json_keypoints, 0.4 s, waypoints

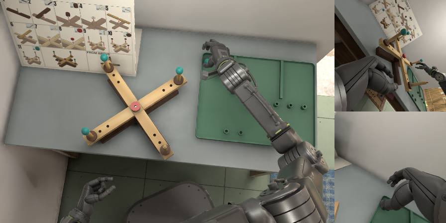R 550 -337 100, 33 23 -92, 87 -45 20, 44, tips 13 11 105, 20 68 106, 6 67 105, -8 34 56, -18 33 50. L 287 110 107, 1 -100 1, -91 0 41, 8, tips 12 -25 105, 13 -54 106, 6 -37 62, -8 -33 55, -18 -33 50. Base. Camera 186 -37 1130, 23 -10 -97, -40 -92 0
{"right": {"points": [511.4, -364.0, 210.6, 522.6, -322.4, 94.1, 578.4, -351.5, 106.7], "thumb": [12.9, 10.8, 104.7], "index": [20.4, 67.7, 105.6], "middle": [5.6, 67.3, 105.0], "ring": [-8.1, 34.0, 55.6], "little": [-17.9, 33.0, 50.0]}, "left": {"points": [286.7, 229.8, 105.6, 274.8, 109.7, 112.6, 300.1, 109.8, 101.2], "thumb": [12.3, -24.9, 104.6], "index": [12.6, -53.6, 105.8], "middle": [5.6, -37.0, 62.3], "ring": [-8.4, -33.4, 55.0], "little": [-17.9, -32.6, 49.8]}, "base": [0.0, 0.0, 0.000]}

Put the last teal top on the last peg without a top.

{"right": {"points": [509.3, -377.7, 168.0, 529.9, -341.9, 50.9, 580.6, -377.5, 66.3], "thumb": [12.9, 11.4, 104.7], "index": [20.3, 67.1, 105.6], "middle": [5.5, 67.1, 105.7], "ring": [-8.1, 34.0, 55.7], "little": [-17.4, 32.9, 49.2]}, "left": {"points": [286.8, 229.7, 105.6, 274.9, 109.7, 112.6, 300.3, 109.8, 101.1], "thumb": [12.2, -24.9, 104.6], "index": [12.1, -53.8, 105.8], "middle": [5.6, -37.0, 61.8], "ring": [-8.5, -33.4, 55.1], "little": [-17.6, -32.6, 49.9]}}
